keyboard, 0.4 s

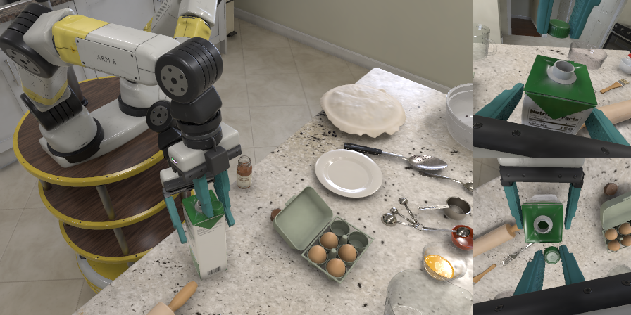R -39 536 423, 11 98 -15, 80 0 61, 26. L -62 638 440, 36 42 -83, -92 1 -40, 92. Camera 801, 0 70 71, 100 0 0

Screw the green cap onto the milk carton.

R> a25 w24 i3 j2 x8 L> f1 x13
